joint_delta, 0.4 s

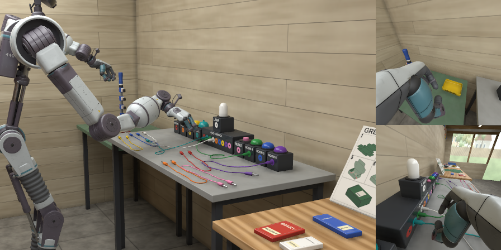R joints 43 9 -30 84 -33 -104 118, 787 -219 77, 47 -18 -87, -9 -98 16, 10, tips 24 37 133, 26 80 136, 9 54 93. L joints 30 104 -35 121 50 -35 102, 585 526 302, 31 -35 -88, -76 -65 0, 10, tips 25 -36 133, 26 -80 136, 8 -54 93. Torso joints 539. Base. Camera -347 -2400 553, 44 88 -17, 89 -45 -1

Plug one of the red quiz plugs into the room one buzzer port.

R489503504532499484492501t500499500i500500500m500500501 L500500501500500499500500t500500500i500500500m500500500 B500500500
